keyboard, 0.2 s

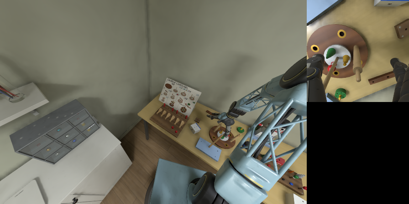R 601 839 472, 0 100 5, -32 -5 94, 152, tips 0 -92 176, 30 122 160, 0 90 178, -30 125 157. Base. Camera 1759, 0 73 68, 100 0 0

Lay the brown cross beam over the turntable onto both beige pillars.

> r19 s1 x10 thumb 0 7 0 middle 0 -7 0
